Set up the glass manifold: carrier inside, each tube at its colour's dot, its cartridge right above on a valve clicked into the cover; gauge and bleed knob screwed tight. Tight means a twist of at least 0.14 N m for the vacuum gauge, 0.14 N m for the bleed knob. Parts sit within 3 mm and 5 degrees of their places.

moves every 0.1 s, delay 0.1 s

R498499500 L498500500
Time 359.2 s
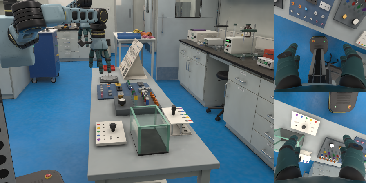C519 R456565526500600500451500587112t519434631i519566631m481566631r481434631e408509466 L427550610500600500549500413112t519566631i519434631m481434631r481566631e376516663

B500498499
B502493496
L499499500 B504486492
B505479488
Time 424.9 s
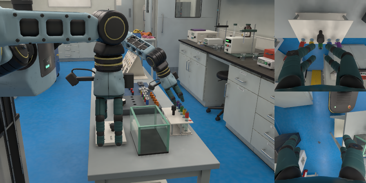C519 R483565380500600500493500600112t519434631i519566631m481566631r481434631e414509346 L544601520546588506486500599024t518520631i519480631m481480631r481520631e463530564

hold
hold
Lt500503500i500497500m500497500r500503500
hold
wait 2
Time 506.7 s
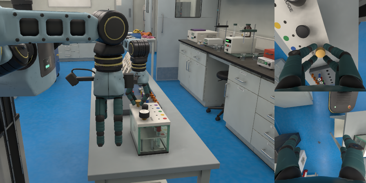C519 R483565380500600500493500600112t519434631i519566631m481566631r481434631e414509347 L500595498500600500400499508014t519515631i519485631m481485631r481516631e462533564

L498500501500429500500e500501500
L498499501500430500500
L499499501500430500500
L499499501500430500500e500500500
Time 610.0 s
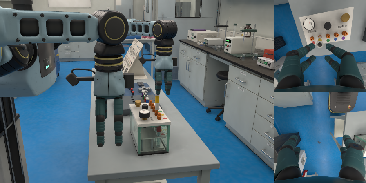C519 R483565380500600500493500600112t519434631i519566631m481566631r481434631e414509347 L522573477500600500499500600026t519521631i519479631m481479631r481520631e471522534

L495482540500494500500e494489534
L495498557500492500500
L494512570500489500500
L493521577500486500500
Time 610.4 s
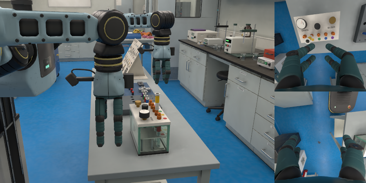C519 R483565380500600500493500600112t519434631i519566631m481566631r481434631e414509347 L521568490501600500491500600026t519521631i519479631m481479631r481520631e469519544

L492527580500484501500e477513560
L492530581500482501500e473512556
L492530582501481501500
L492530582501481501500
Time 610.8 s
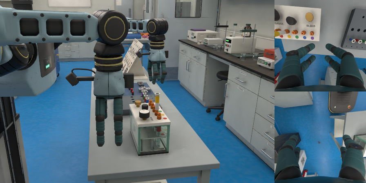C519 R483565380500600500493500600112t519434631i519566631m481566631r481434631e414509347 L519577516501600499473501596026t519521631i519479631m481479631r481520631e462522565

L491530582501481501500
L491530582500481500500
L491531581500481500500e466510532
L491530581501481500500
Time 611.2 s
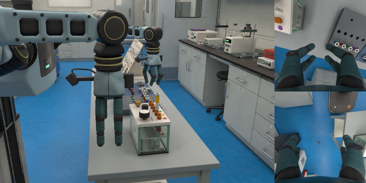C519 R483565380500600500493500600112t519434631i519566631m481566631r481434631e414509347 L516587543500600499453501588026t519521631i519479631m481479631r481520631e450527579

L491530581501481500500
L491529580501482500500
L491529577501484500500
L492528572501487500500
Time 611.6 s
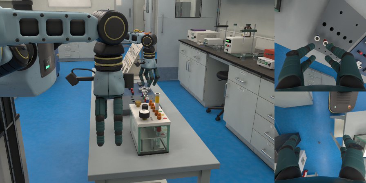C519 R483565380500600500493500600112t519434631i519566631m481566631r481434631e414509347 L513597570500600499435500576026t519521631i519479631m481479631r481520631e440531588

L493525562501489500500
L494522549501492500500
L496518534501495499500e498503501
L497515522501497499500
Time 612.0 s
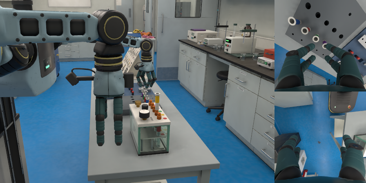C519 R483565380500600500493500600112t519434631i519566631m481566631r481434631e414509347 L510606590499600500426500568026t519521631i519479631m481479631r481520631e436534590

L498511513500498499500
L499508507500498500500
L499506503
hold
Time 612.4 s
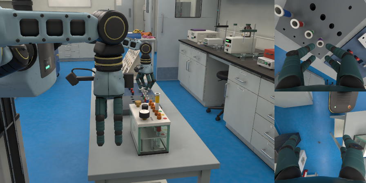C519 R483565380500600500493500600112t519434631i519566631m481566631r481434631e414510347 L510609594500600500425500566026t519521631i519479631m481479631r481520631e436535590

hold
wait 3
L499499499
L500499498
hold
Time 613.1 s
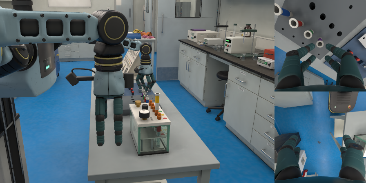C519 R483565380500600500493500600112t519434631i519566631m481566631r481434631e414510347 L510610594500600500424500566026t519521631i519479631m481479631r481520631e436535590

hold
hold
hold
L499504500
L499508500
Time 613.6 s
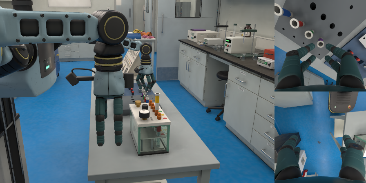C519 R483565380500600500493500600112t519434631i519566631m481566631r481434631e414510347 L510610594500600500424500566026t519521631i519479631m481479631r481520631e436535590

L499513500
L499514499
L499512499
L499508500
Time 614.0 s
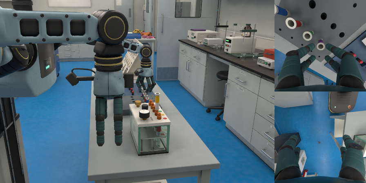C519 R483565380500600500493500600112t519434631i519566631m481566631r481434631e414510347 L510614594500600500425500566026t519521631i519479631m481479631r481520631e437536589

hold
hold
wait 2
Lt500495500i500506499m500505500r500496500
hold
